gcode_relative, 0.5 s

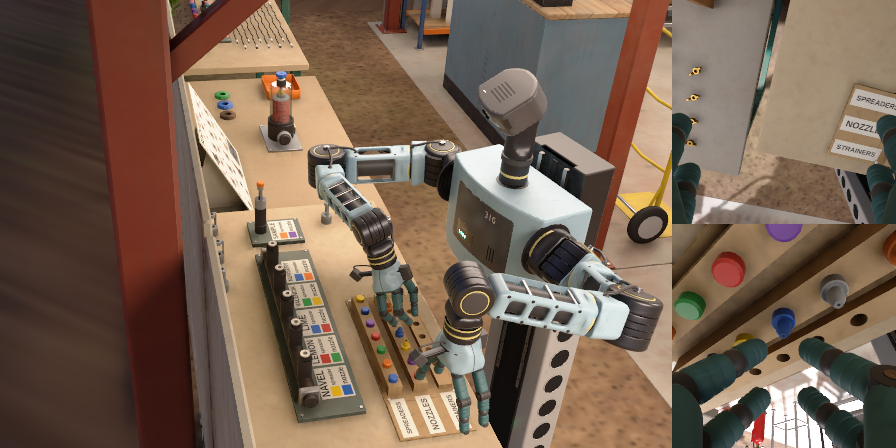R 312 26 966, -26 33 -91, -79 -61 0, 19, tips 19 -18 131, 19 17 131, -19 17 131, -19 -17 131. L 462 401 1126, 0 0 -100, 0 -100 0, 112, tips 19 66 131, 19 -66 131, -19 -66 131, -19 66 131. Base. Camera 1113 1166 2076, -40 -74 -54, -89 45 5

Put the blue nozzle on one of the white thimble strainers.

T1 G91 G1 X-3.6 Y4.7 Z-21.7
